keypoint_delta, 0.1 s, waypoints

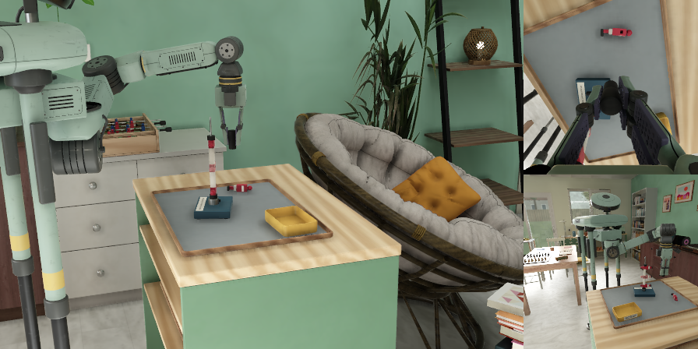R -92 426 1889, 0 100 0, 100 0 -2, 20. Base. Camera 615, -1 27 96, 100 2 0

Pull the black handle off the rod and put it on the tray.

R498576507521501499480500500 B500501500
